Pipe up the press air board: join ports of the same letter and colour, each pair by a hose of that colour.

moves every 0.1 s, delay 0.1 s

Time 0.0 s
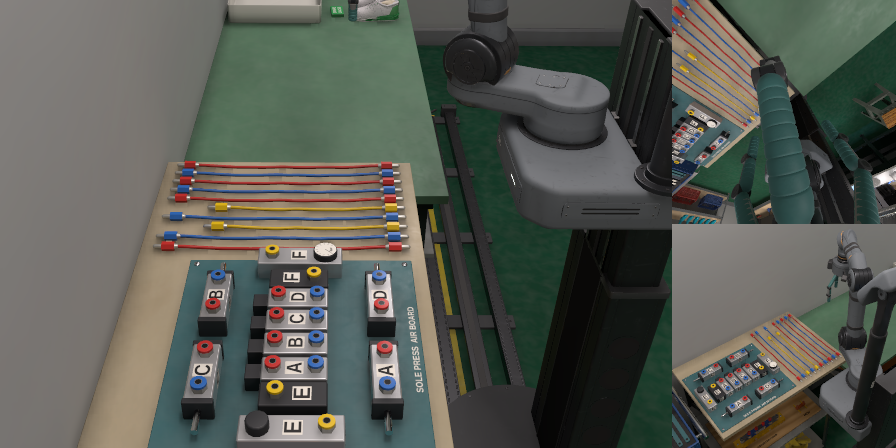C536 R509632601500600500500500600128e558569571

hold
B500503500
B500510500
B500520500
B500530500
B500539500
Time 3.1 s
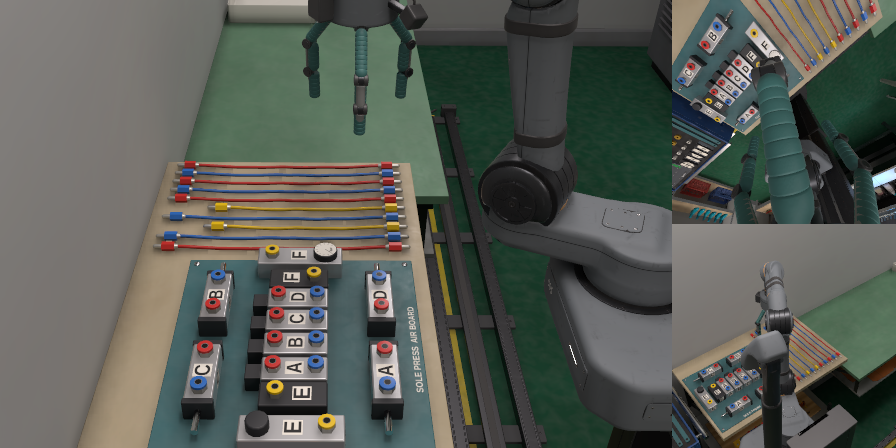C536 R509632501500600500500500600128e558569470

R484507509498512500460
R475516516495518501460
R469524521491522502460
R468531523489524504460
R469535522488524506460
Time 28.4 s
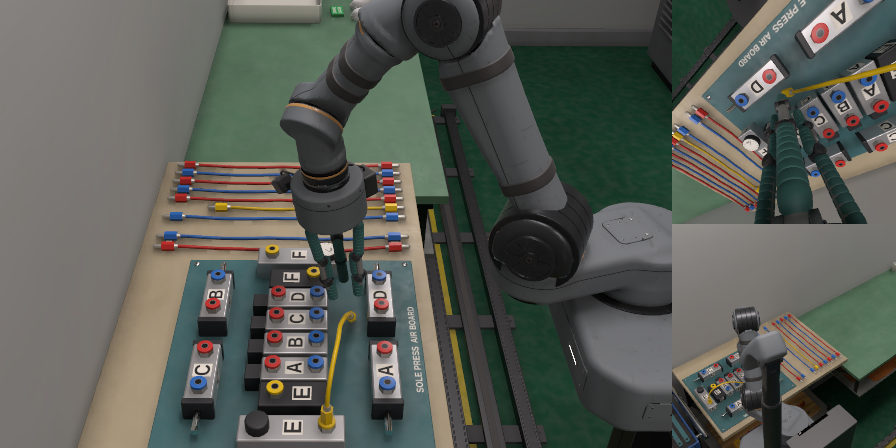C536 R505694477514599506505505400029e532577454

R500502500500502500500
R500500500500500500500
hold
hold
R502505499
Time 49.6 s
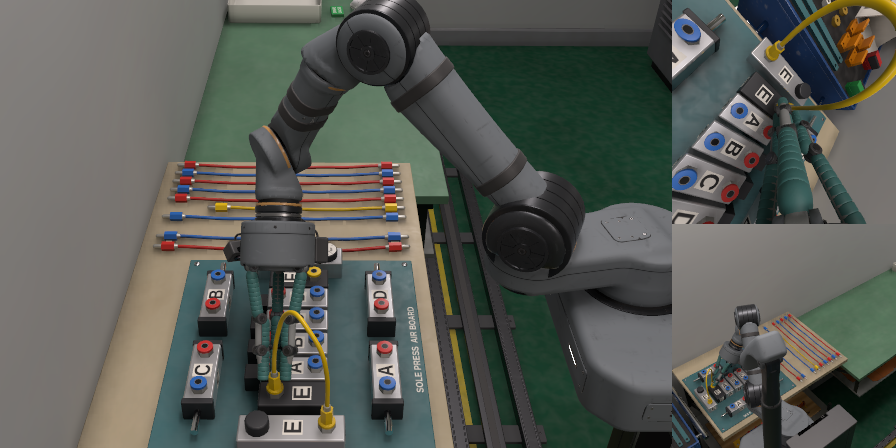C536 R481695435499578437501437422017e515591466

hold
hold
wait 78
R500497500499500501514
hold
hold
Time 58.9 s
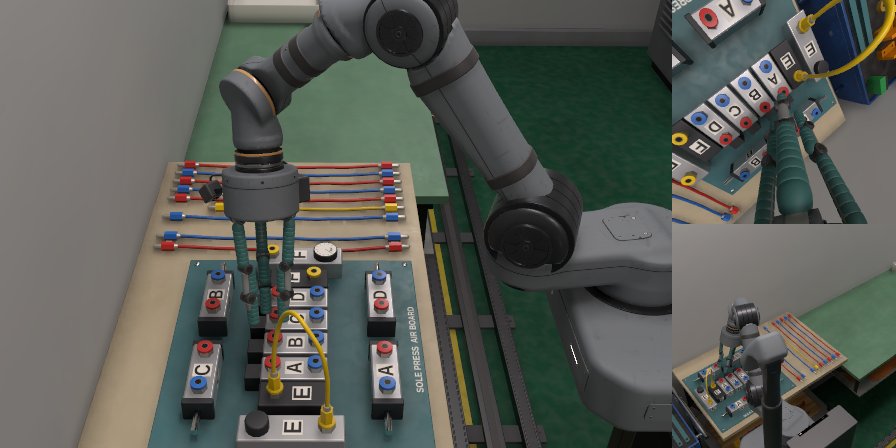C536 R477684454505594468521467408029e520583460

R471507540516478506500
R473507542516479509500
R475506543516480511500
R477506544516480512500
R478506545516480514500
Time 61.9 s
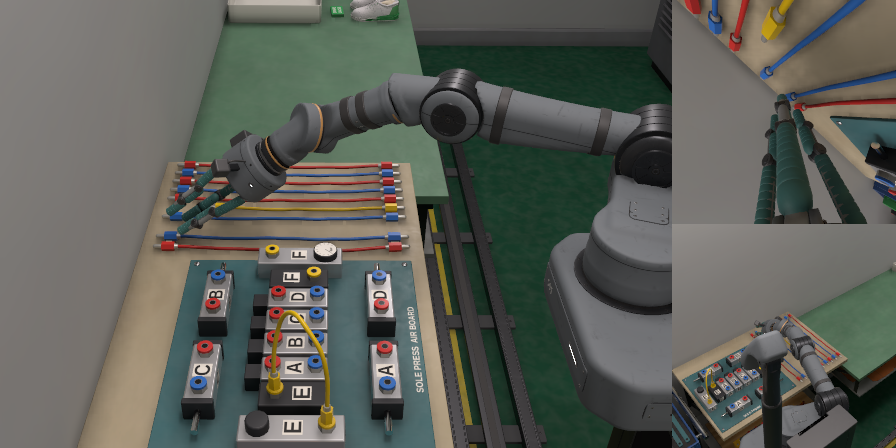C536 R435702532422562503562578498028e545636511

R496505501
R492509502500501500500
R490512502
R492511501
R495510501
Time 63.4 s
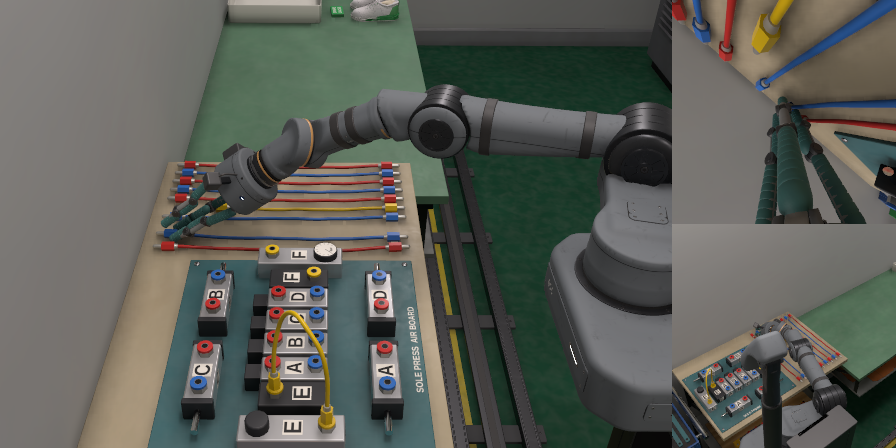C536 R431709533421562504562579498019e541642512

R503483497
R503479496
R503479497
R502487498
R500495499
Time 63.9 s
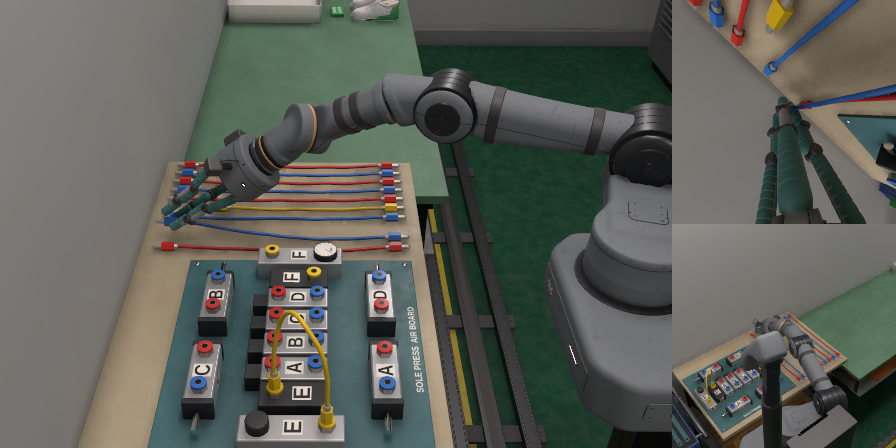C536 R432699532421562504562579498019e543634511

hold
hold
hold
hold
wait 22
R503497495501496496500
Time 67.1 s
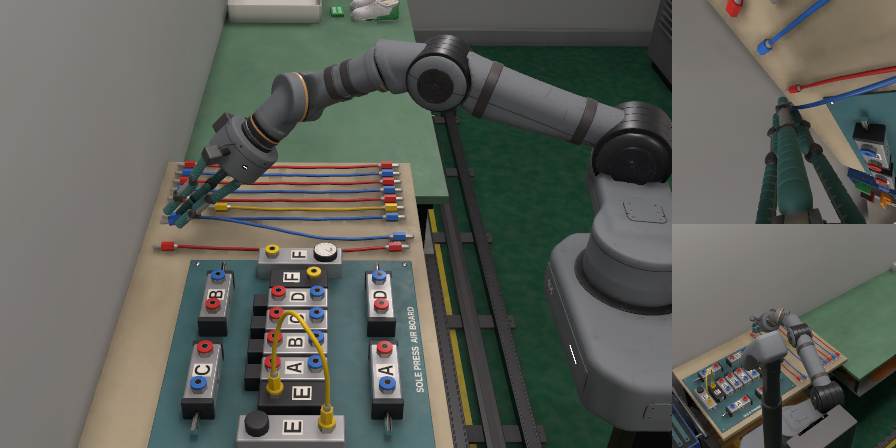C536 R437694523435576491574565518019e536618511

R515486472510480483500
R515486472511481484500
R515486472512481485500
R515487472514481486500
R515487472515481488500
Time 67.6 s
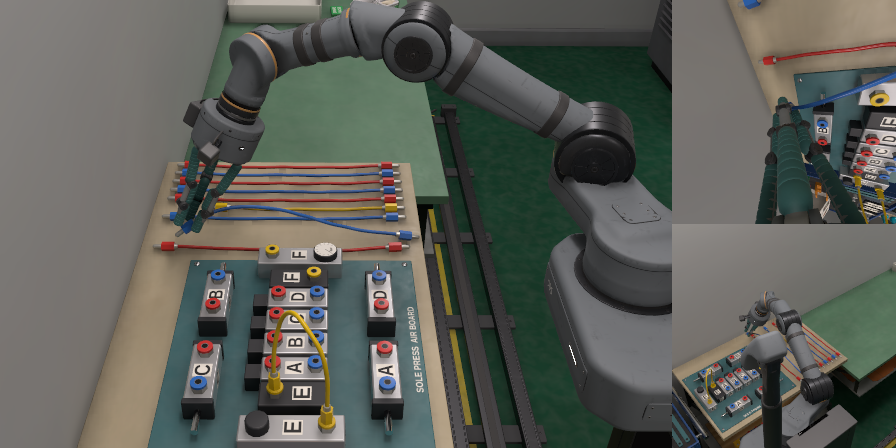C536 R444687509461591488576539552019e528607504

R516487471515481489500
R518488470515481490500
R520490468515481490500
R523493466515481491500
R525496464515480492500
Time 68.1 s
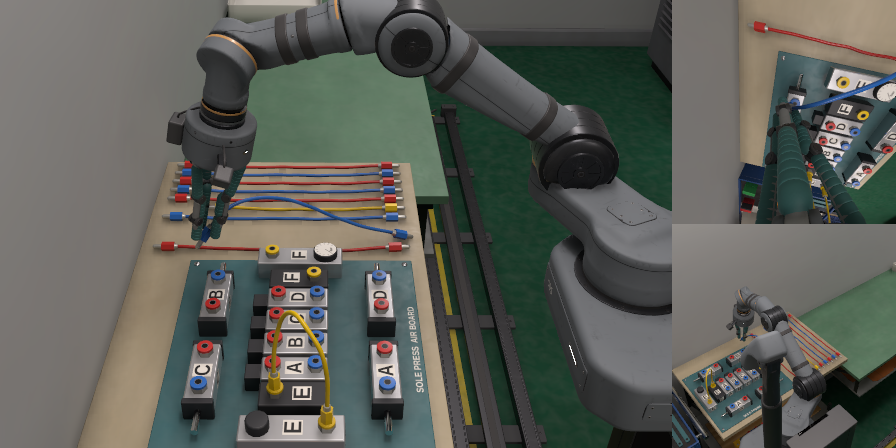C536 R454679492482598506553504585019e526597484

R529498463514479492500e511492469
R531500462513479493500e514492470
R533503462513479493500
R534505461513479494500
R534505460513478495500
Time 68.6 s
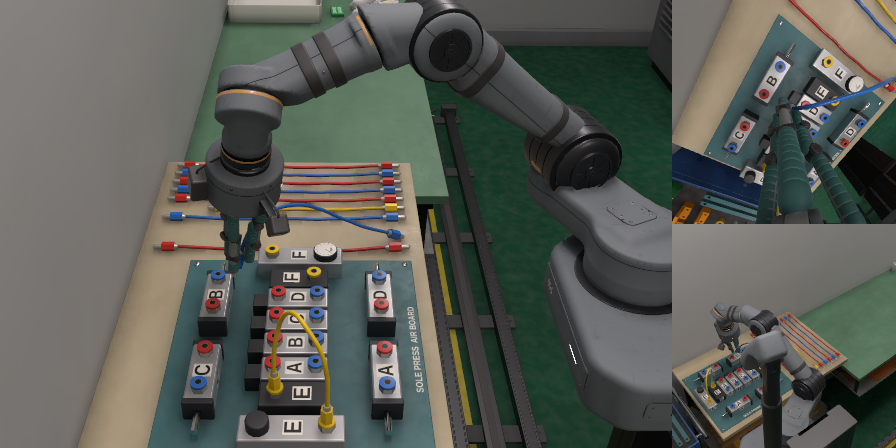C536 R470679472487596526516476596019e534591468

R535505460514478496500
R536505461514478497500
R535506462514478499500
R534506463514479500500
R532508466514480500500
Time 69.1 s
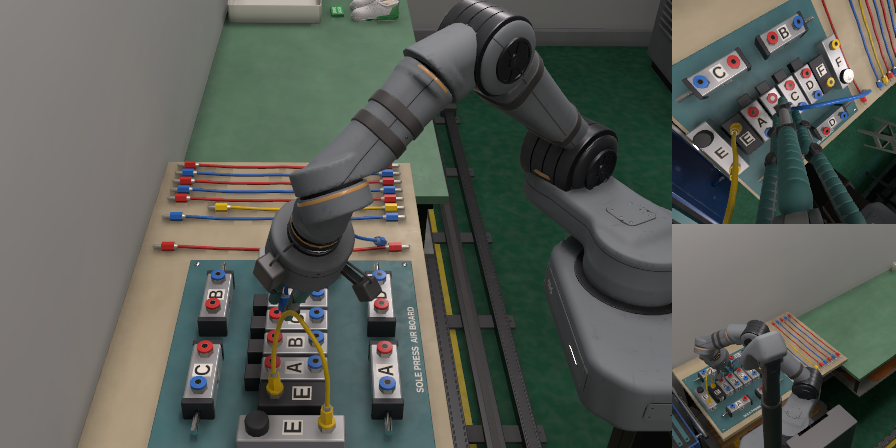C536 R486682452478588542479454586019e543589454

R522514476513486498500
R511518488511493497500
R503513496506498498500e496513485
R500505500502500499500e499507496
hold
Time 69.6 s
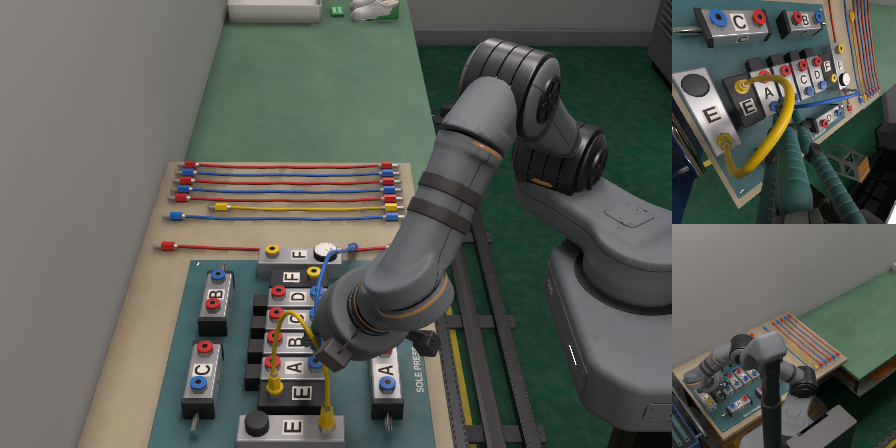C536 R496689441469579554460438568019e546594439

hold
hold
hold
hold
hold
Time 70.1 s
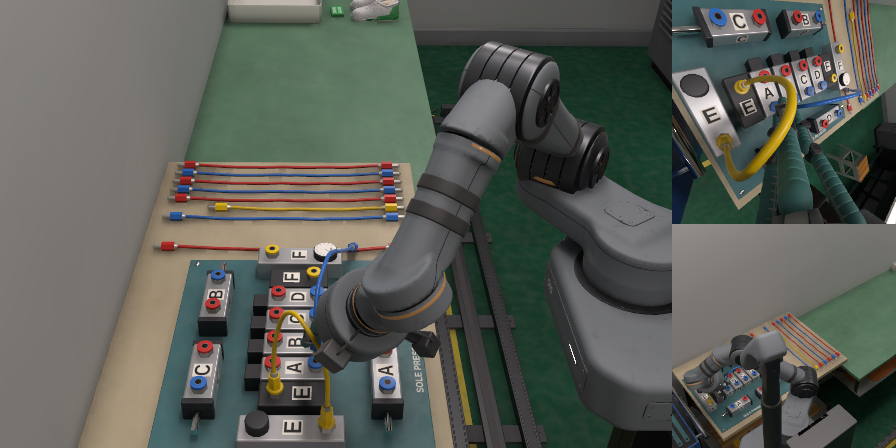C536 R496688441470579554460438568019e546594439

hold
R500503500
R501507500501500500500
R501509500
R500508500
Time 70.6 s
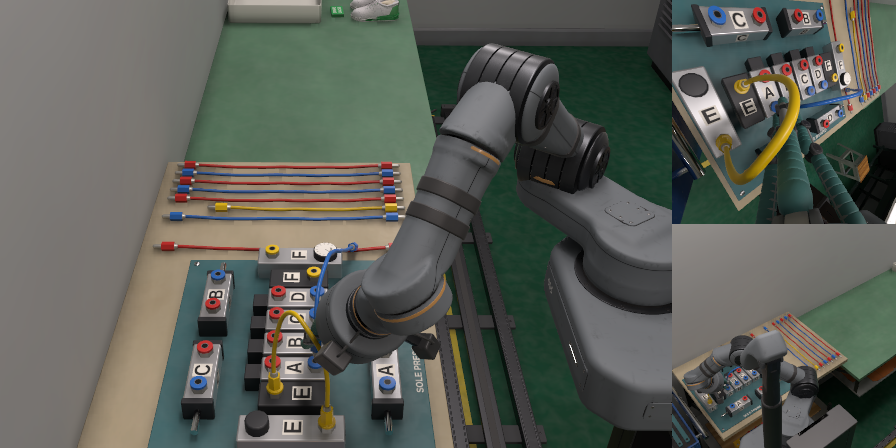C536 R496690441470578554460438568019e546595438

R500508500
R500509501500500499500
R501511501499500498500
R501512502
R502511502499501497500
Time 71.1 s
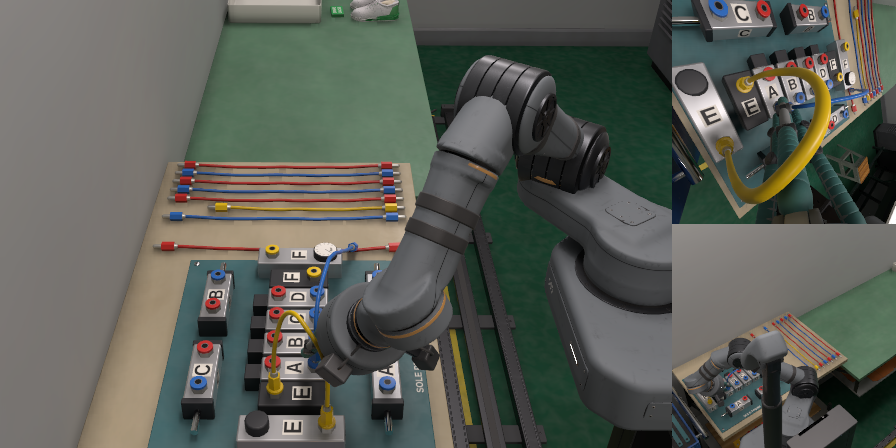C536 R496694441469578554460438567019e545597437

R502513502
R502513503498501496500
R502511503
hold
hold
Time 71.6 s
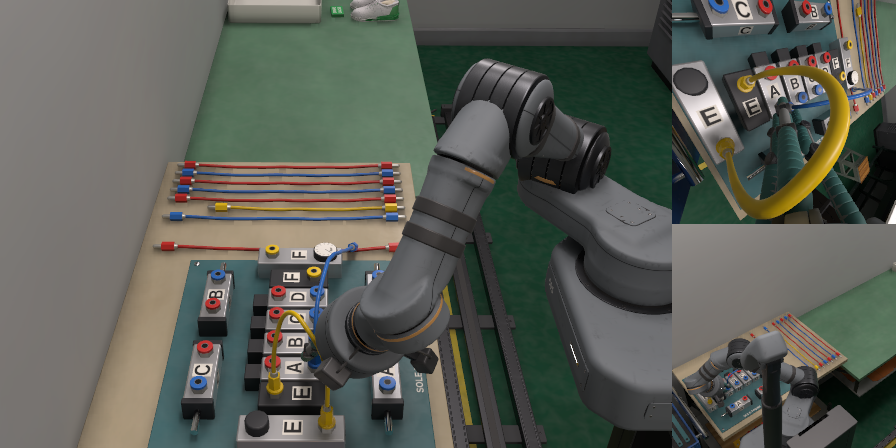C536 R496695441470579554460438567019e544598437

R502511503
R502510503
R502507502499501498500
R501502501500500500500
R501499501
R501497500500500501500
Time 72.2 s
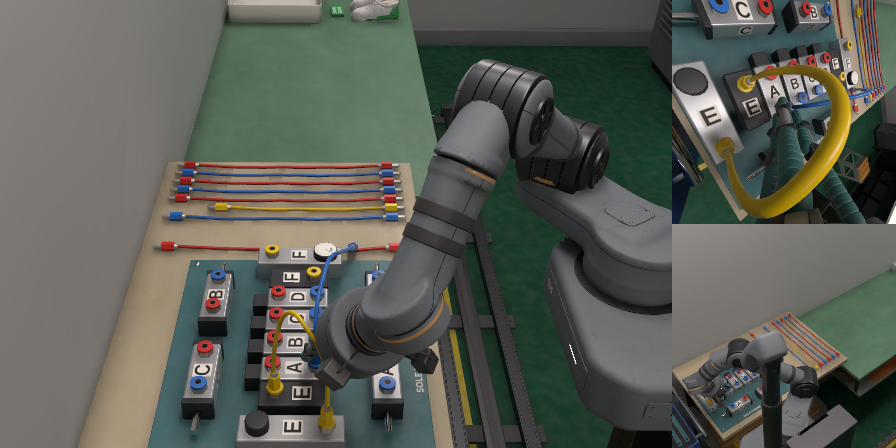C536 R496695441470578554460438567019e545598436

hold
hold
hold
hold
hold
hold
hold
hold
hold
hold
R501497500
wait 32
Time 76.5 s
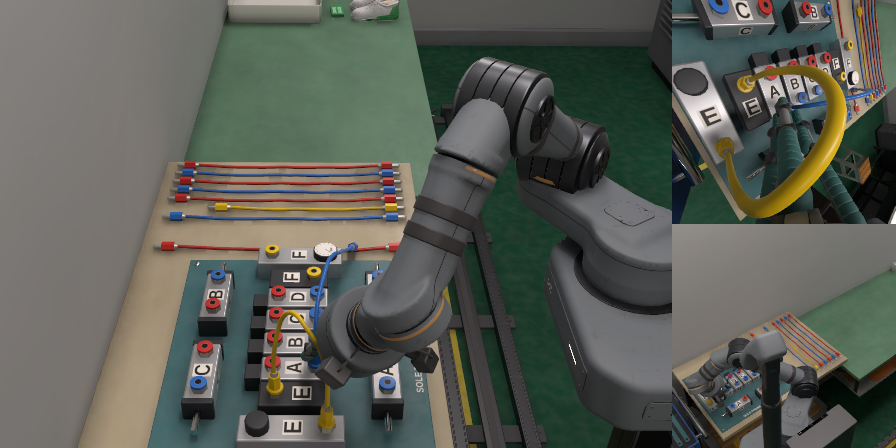C536 R496695441469579554460438568018e545598437

hold
hold
hold
hold
hold
hold
hold
hold
hold
hold
hold
hold
hold
hold
hold
hold
hold
R501497500501500500500
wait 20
R501497500501500501513
hold
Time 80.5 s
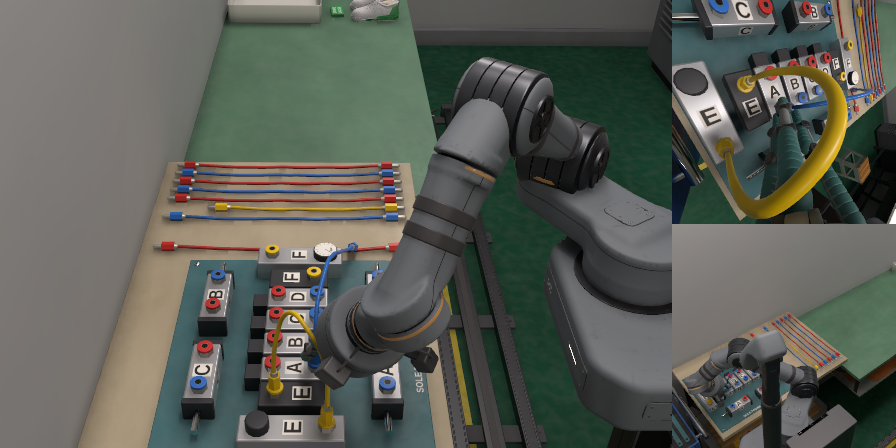C536 R496695441470579554460438568018e545598437

hold
hold
hold
hold
R503497497499498498500
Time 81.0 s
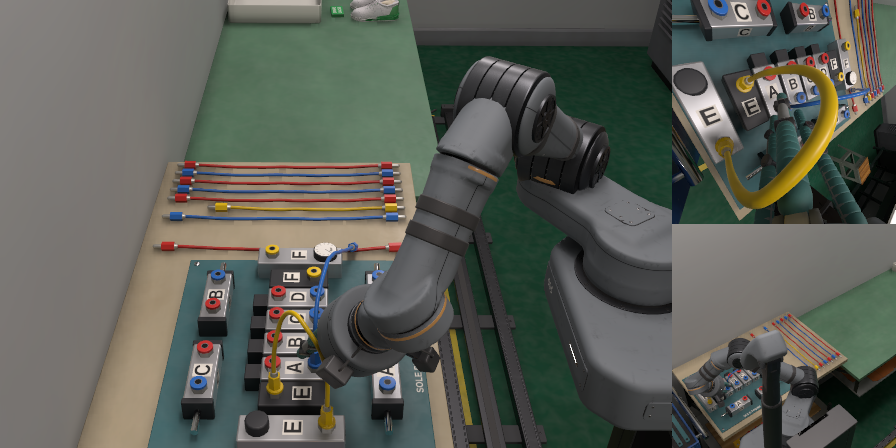C536 R496694441469578554460437567032e545598437

R506491491496493496500
R510484488493487494500
R513477491490482491500
R512472502489479488500
R507469518490478487500
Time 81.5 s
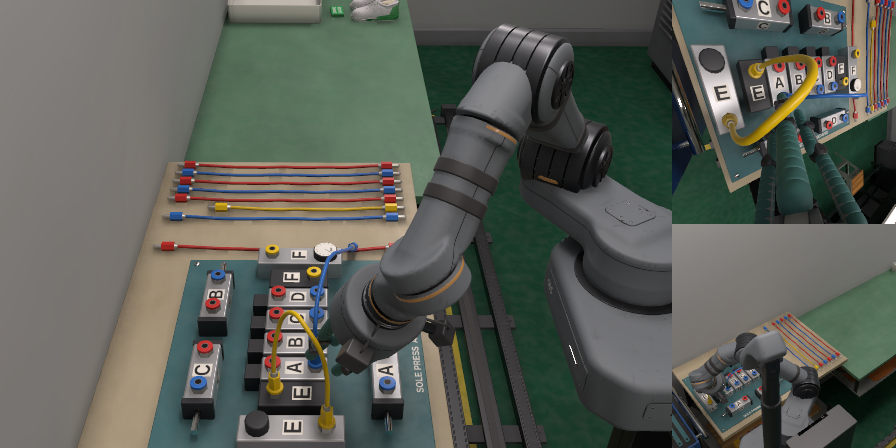C536 R500688437468585541443448564032e552588444

R503467530492478486500
R502467535493477486500
R501467536495477486500
R501467536497478485500
R501467535498478484500
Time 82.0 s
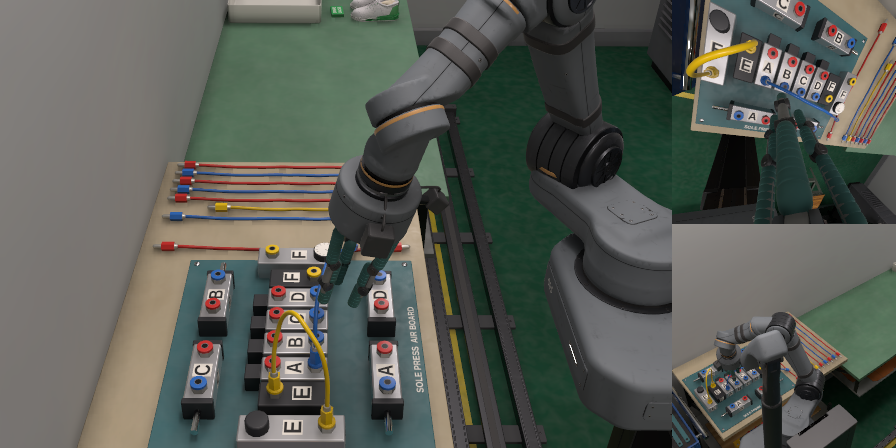C536 R503668454481597513409477534032e563573474

R500469535499477484500
R501475536501477485500
R502482538502477486500
R503492540504476487500
R504503542505475489500
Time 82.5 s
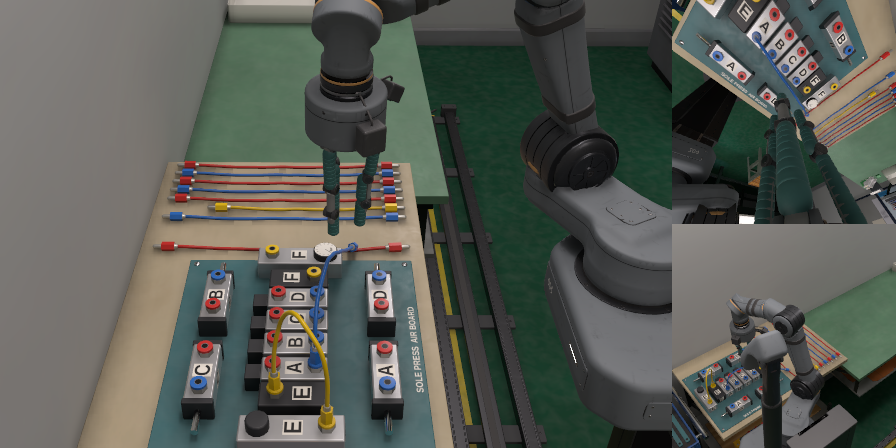C536 R504655471501600507400502497032e559572480

R505514544506475491500
R506524545506476493500
R507530544506476494500e498509511
R507533543505477495500
R507533542505477497500
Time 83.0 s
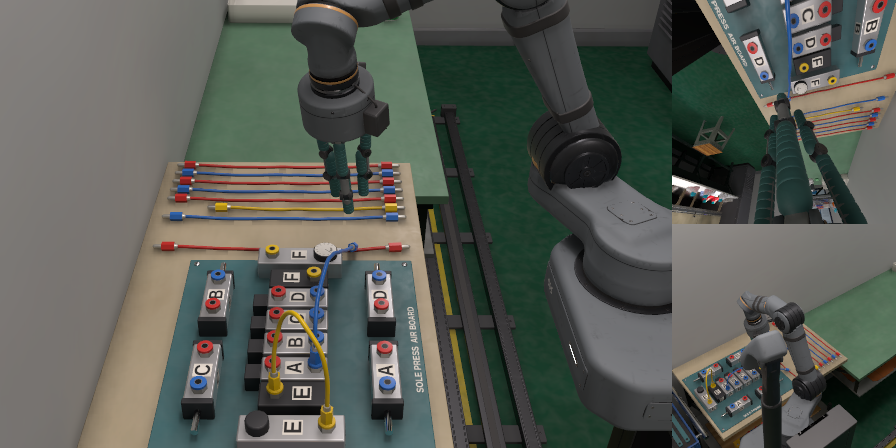C536 R507664495512597519414520454032e555575484

R507533541506477498500
R506533536506478498500
R503533528507479497500
R501533519508480497500
R499532510508481498500
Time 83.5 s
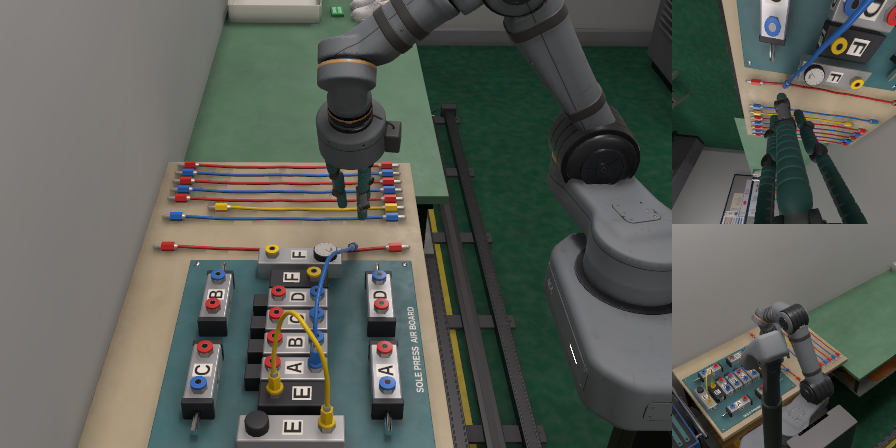C536 R511682515507594533441531425032e553579489

R499528505507484499500
R500523503506487499500
R500516502504491500500
R500507501502496500500
R500501500
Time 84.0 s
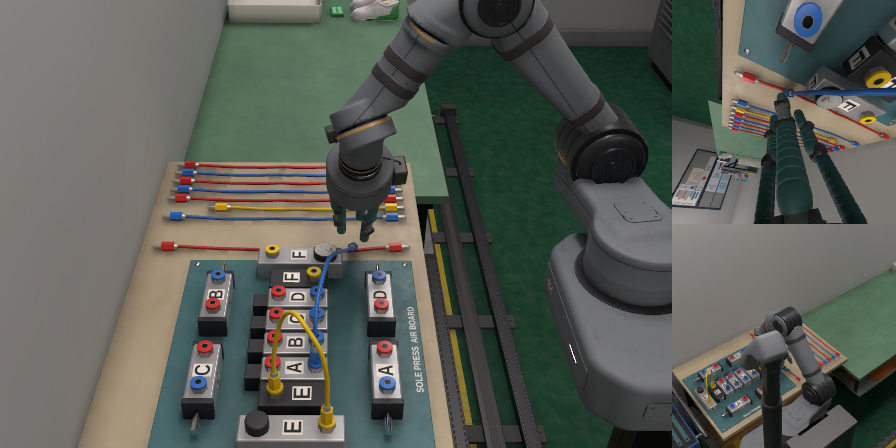C536 R511697519499589545465542416032e548585487

hold
hold
R499505501501497500500
R500510502501494499500
R501514502501493499500
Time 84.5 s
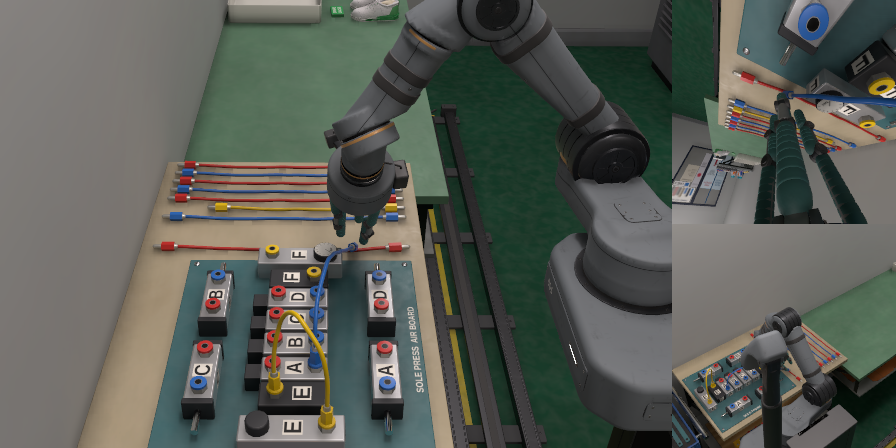C536 R510699519498589546469544415032e547586486

R500516502502493499500
R499515502
R498512502500499500468
R499507502
R500503501500500500500
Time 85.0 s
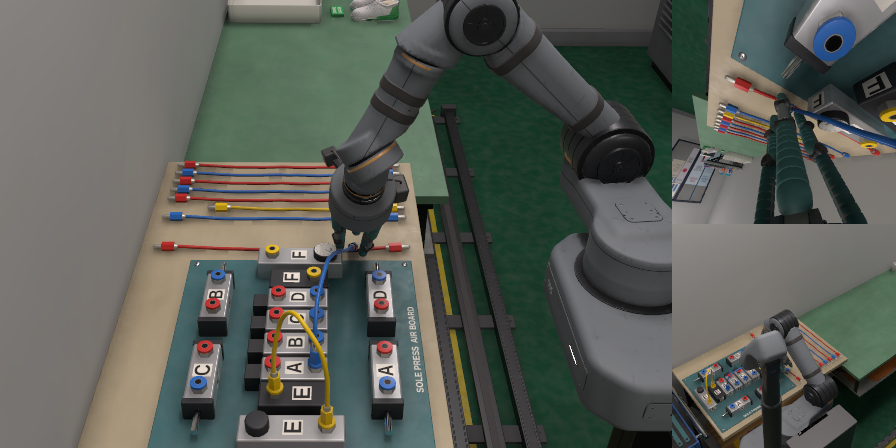C536 R510706520496588547475545414027e544591486

R500500501
R500500501
R500501501
hold
R500497500e504500501
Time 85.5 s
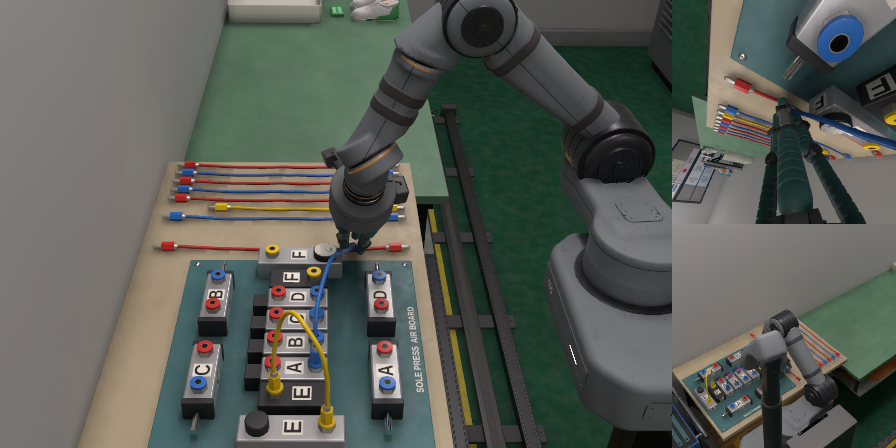C536 R510706520496588548475545414018e544591487

R500493498
R500488496
R501484496
R501481496
R501480496
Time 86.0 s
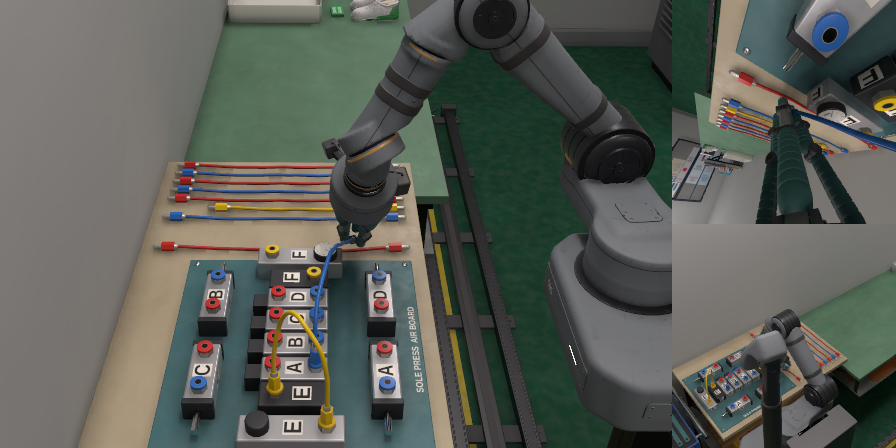C536 R510700519495588548475545414017e547588486

R501487497
hold
hold
hold
hold
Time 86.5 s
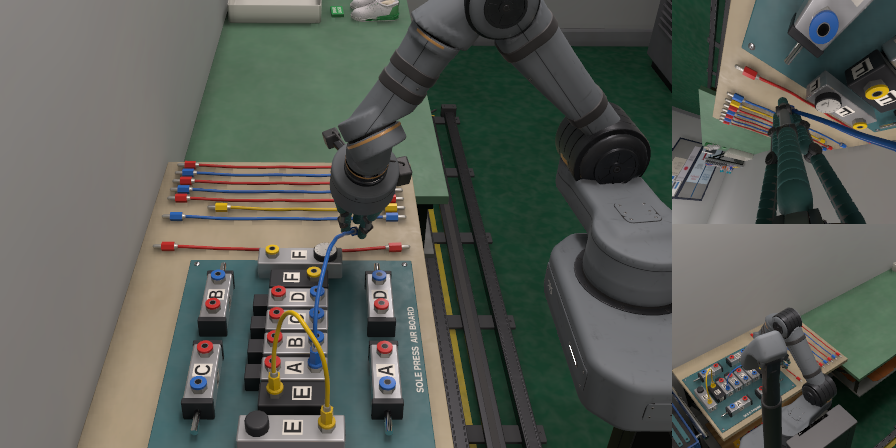C536 R510696518496588548475545414017e550585486

hold
hold
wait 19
R499493500500506500500
R499486500500513500500
R499479500499520499500
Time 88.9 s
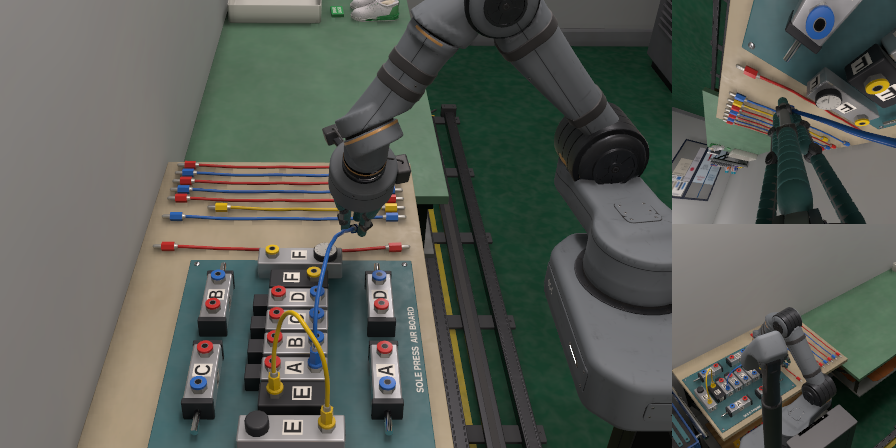C536 R510694518498588548470545416017e549584486

R500474499499525499500
R502474493499527499500
R504477487499528499500
R507483477498528500500
R509488467497528502500
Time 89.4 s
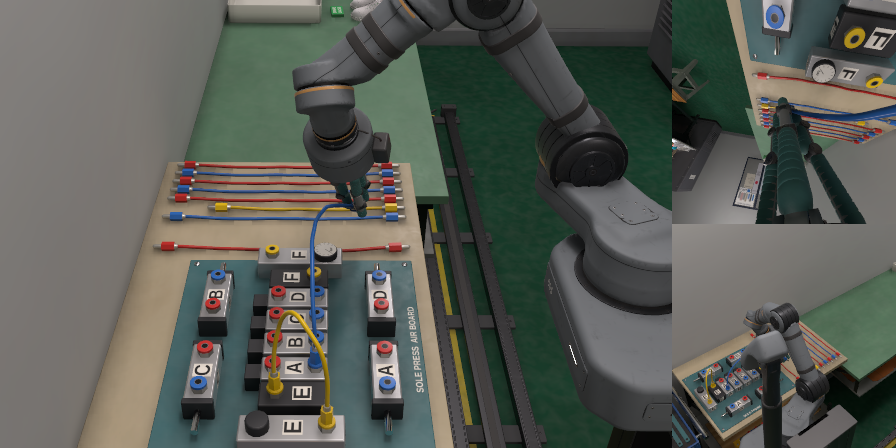C536 R512680512522590538431543441017e544582485

R511490463497528503500e500500495
R512490462497528502500
R512491462497527503500
R510491461497527503500
R511491461497528503500
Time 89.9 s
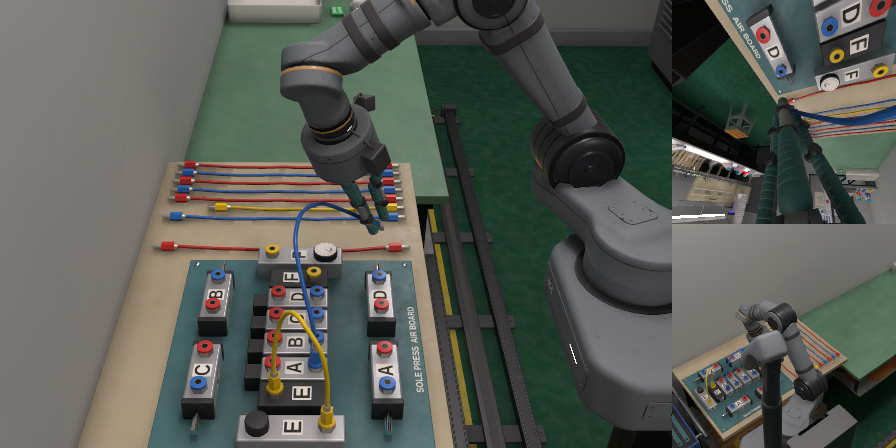C536 R517676494531592522410536477017e545581483

R511491461497528504500
R511490461498527505500
R511490462499527504500
R510491461499528504500
R509491460500528505500
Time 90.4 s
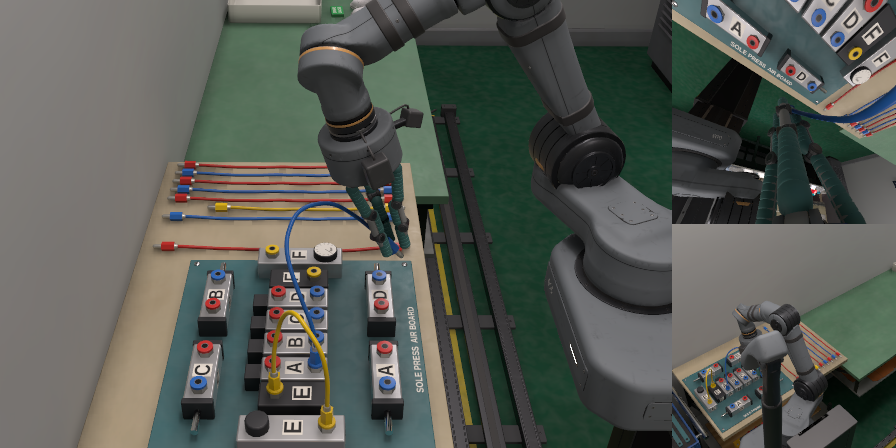C536 R522670473530595503407528525017e552576481

R507491458502526507500
R504491455503525509500
R500492452506523512500
R496494452509521514500e511500481
R492499454512519514500
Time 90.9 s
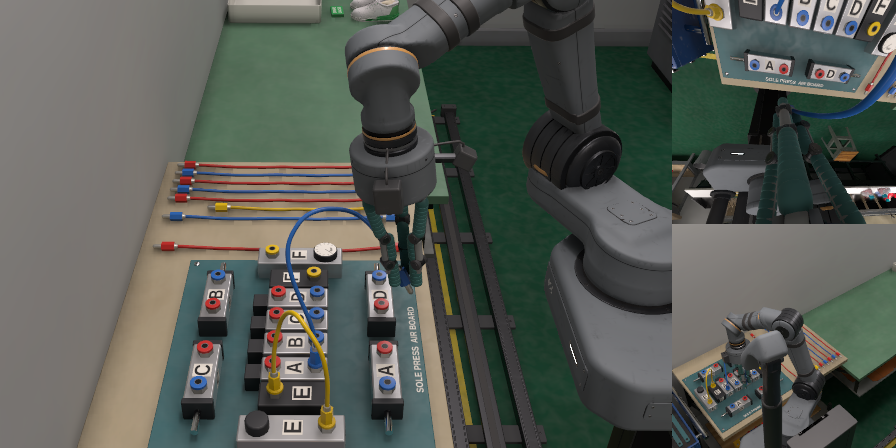C536 R524666446509600503428505569017e563573473

R491505459514518514500
R491515472514517513500
R494524485512517511500
R498528495511517508500
R500528499510516507500
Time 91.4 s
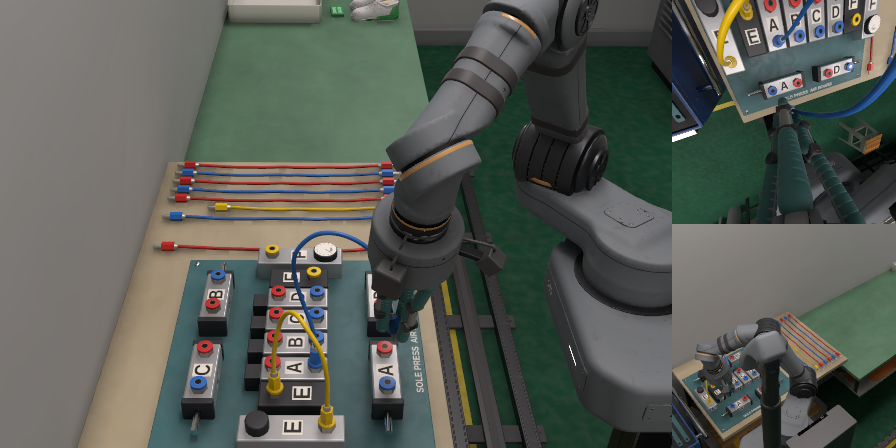C536 R520675433494596529455472585017e557578454

R499528499510515506500
R498528499511515505500
R498525499510513504500
R499520499508510503500e489523476
R500511500504506501500
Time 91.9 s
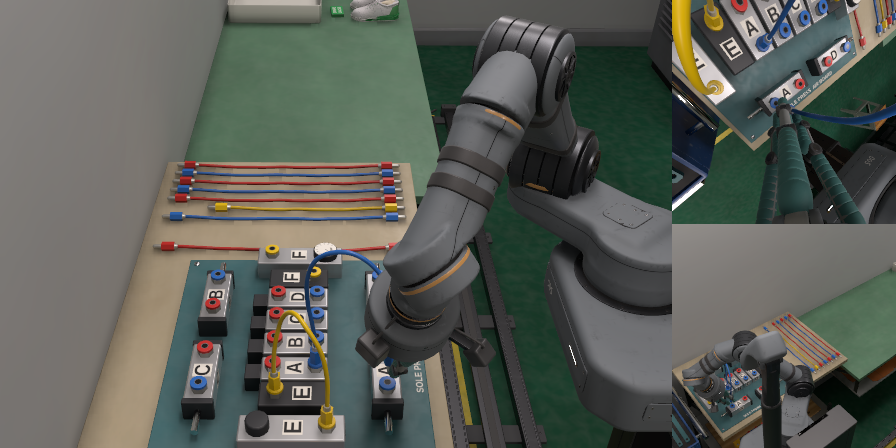C536 R520688432495588547479453586017e550587440

hold
hold
hold
hold
hold
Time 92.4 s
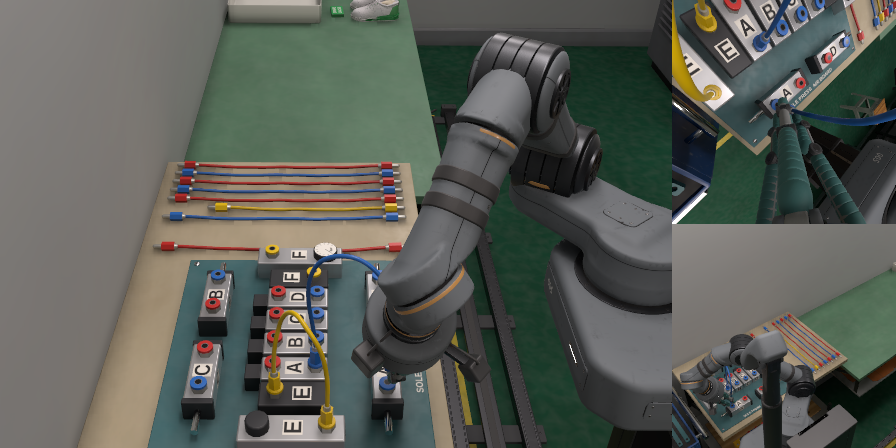C536 R520689432496587548482452586017e548591437

hold
hold
R500504500500500501500
R500507500501500502500
R501508500501500502500
R500508500
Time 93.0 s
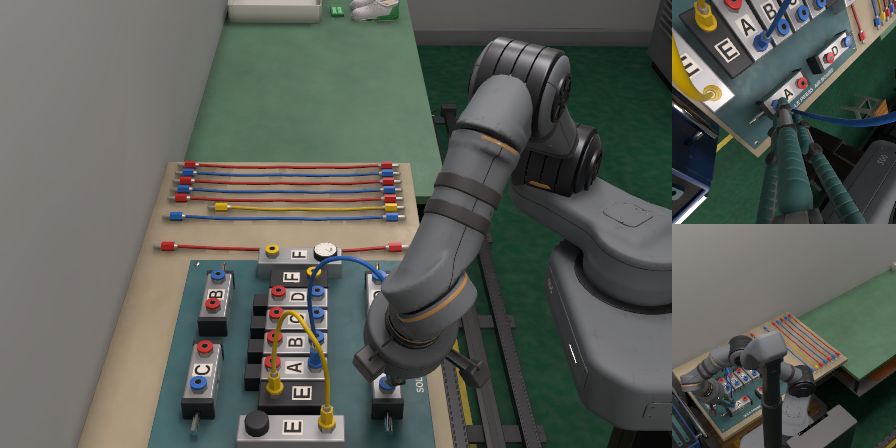C536 R520691432495587549483451585017e548592436

R500508500
R500509500
R501511501499500499500
R501511501498500498500
R502510501
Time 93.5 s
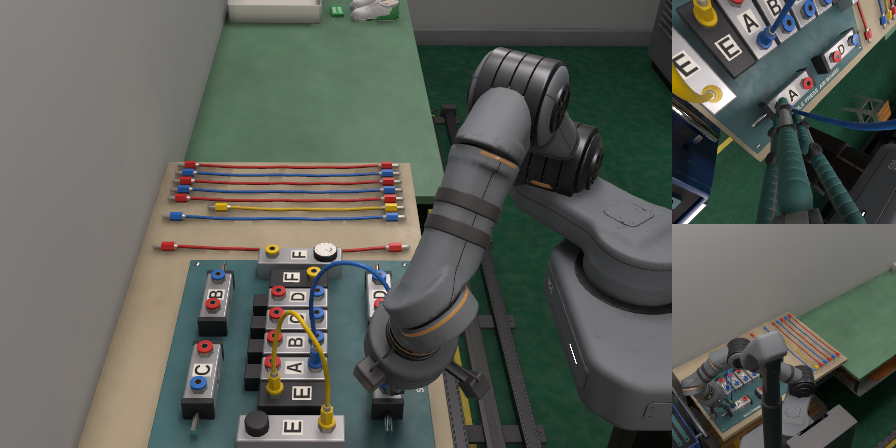C536 R519695432494587549483451585017e548594435

R502511501
R502509501499501498500
R502510502
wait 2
R502511502
R502510502
R502506501499500499500
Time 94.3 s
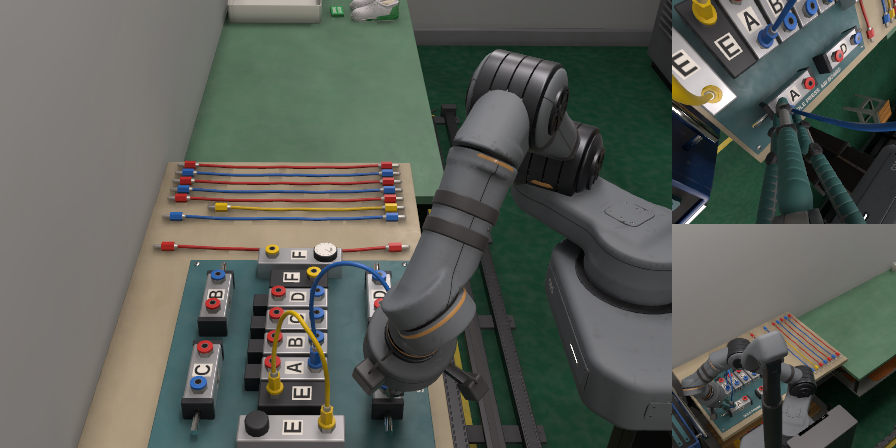C536 R519696432494587549483451585017e547595435

R502502500500500500500
R501499500
R501497500
R501496500501500500500
hold
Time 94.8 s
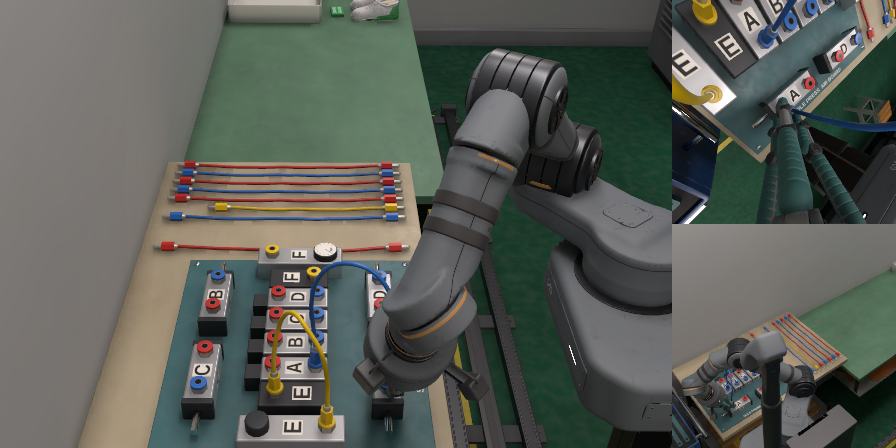C536 R519696432494587549483451586017e548594435

hold
hold
hold
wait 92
R501497500500500500514
hold
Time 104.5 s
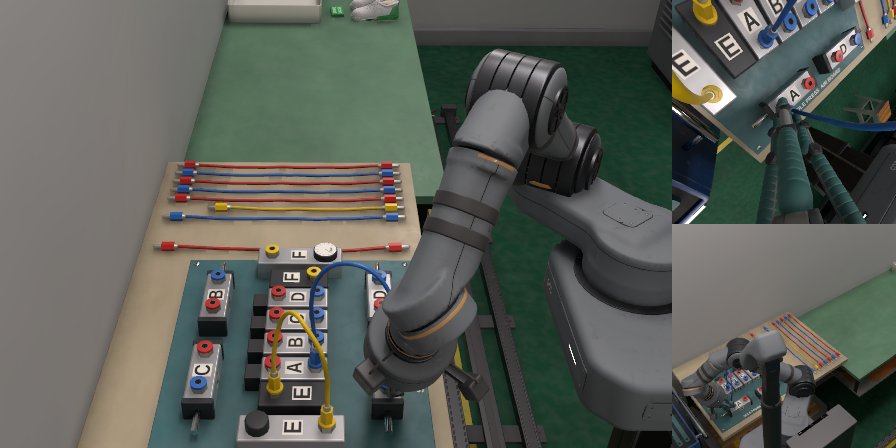C536 R519696432494587549483451585017e548594435

R501498500
R500500499501500500500
R500500498
R502493493496498499500
R503484487492496498500
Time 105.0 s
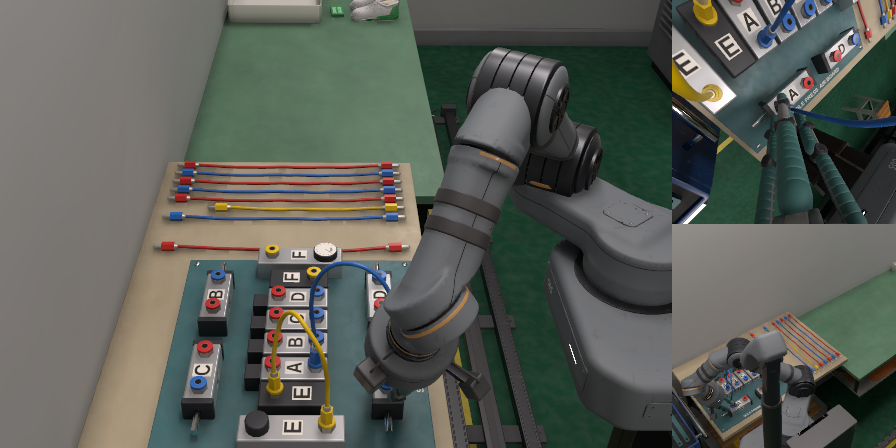C536 R520695431494587549483451585031e549593436

R505476480487493497500
R505471473484491496500
R506468471483490495500
R505468471483490494500
R506470480483489493500
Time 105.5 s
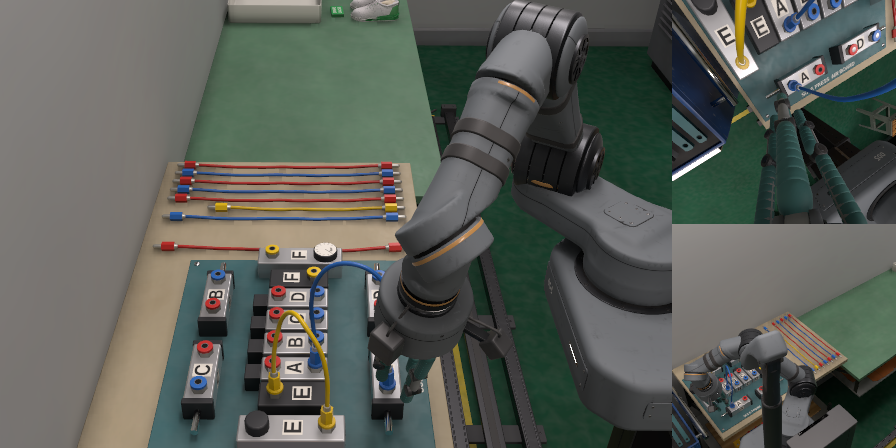C536 R522682420494596526468474591031e554583445

R508474492483486492500
R511484516484483491500
R513493539486480491500
R514499551488479491500
R513501554489479491497
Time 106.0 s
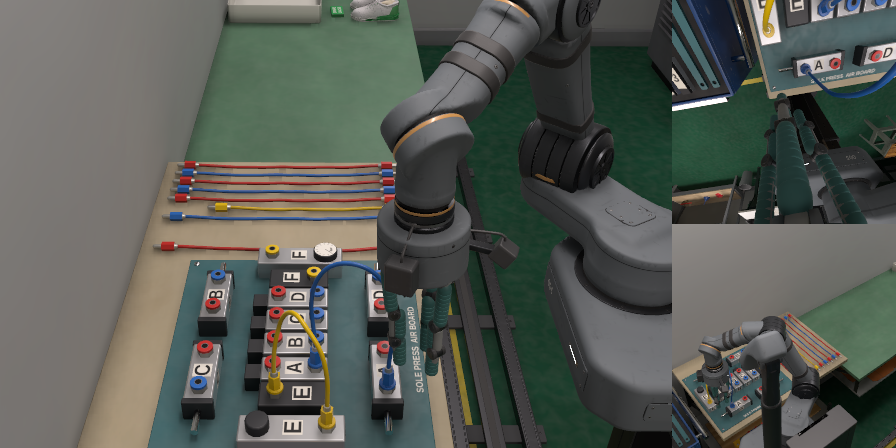C536 R527671422506600496442507581031e561575464

R511503553490479490500
R508505553492480489500
R504508553493481488500
R501510554494482488500e473514516
R497513553495484488500e468518516
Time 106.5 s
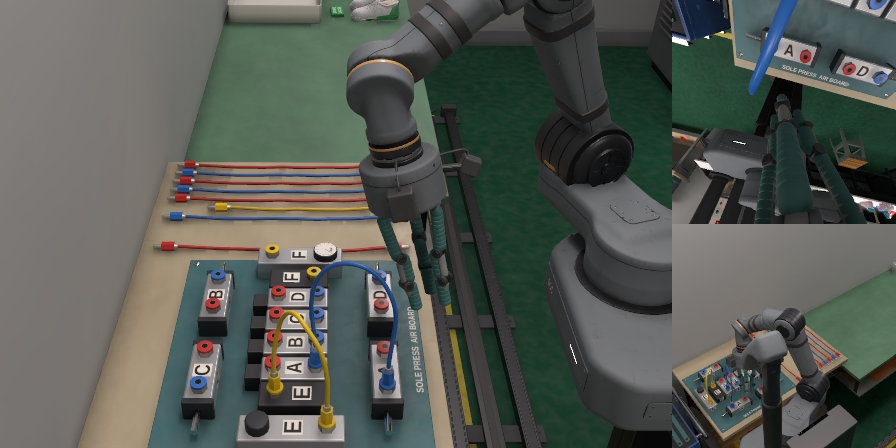C536 R533673451528594482421533551028e561574479

R495515552496485489500
R491517551497486489500
R489518550498487490500
R489518550499487490500
R489518550499487490500
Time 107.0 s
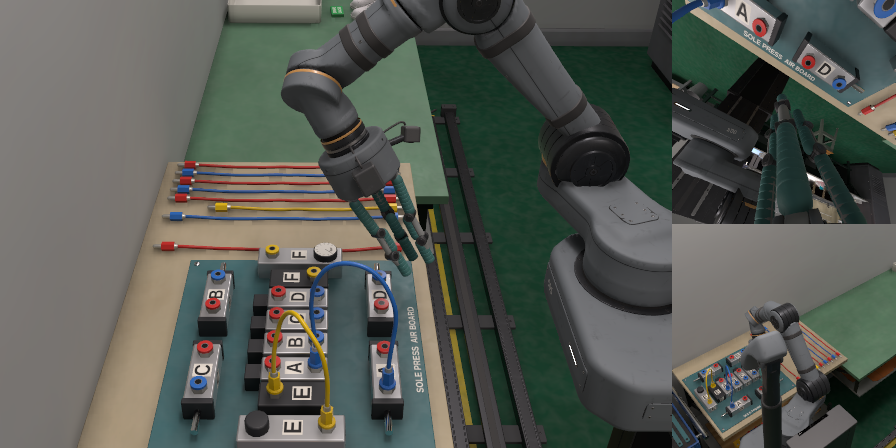C536 R530680479551585483419553525028e541585489

R489518550499487489500
R488519550500487489500
R488519549501487490500
R489518549501487490500
R490519548501487490500
